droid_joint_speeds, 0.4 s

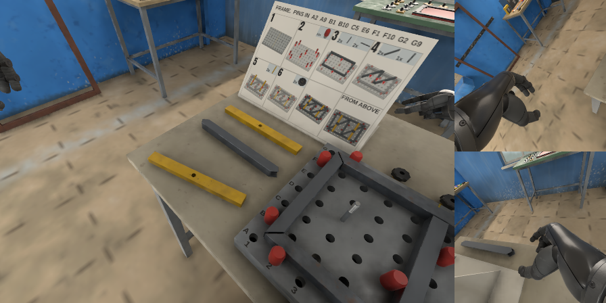R joints 91 71 -88 68 103 -31 56, 650 -511 68, 50 62 -61, 70 -70 -14, 40, tips 15 10 125, 15 87 125, 6 43 74, -10 40 66, -21 39 60. L joints 147 73 -111 109 83 -88 50, 463 389 233, 0 0 -100, -96 -29 0, 40, tips 15 -19 125, 24 -74 125, 6 -74 126, -10 -40 66, -22 -39 59. Torso joints 208. Base. Head 0 41. Camera 140 -1 441, 67 0 -74, 0 -100 0

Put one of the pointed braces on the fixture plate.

[-0.09, -0.22, 0.03, -0.23, 0.04, 0.06, -0.06, 0.69, 0.000, 0.005, -0.001, 0.000, -0.014, 0.000, 0.000, 0.000, 0.000, 0.000, 0.000, 0.000, 0.000, 0.000, 0.000, 0.00, 0.00, 0.00, 0.00, 0.00, 0.00, 0.00, 0.59, 0.000, 0.000, 0.000, 0.000, 0.000, 0.000, 0.000, 0.000, 0.000, 0.000, 0.000, 0.000, 0.000, 0.000, 0.000, 0.000, 0.000, 0.000, 0.000, 0.00, 0.00]
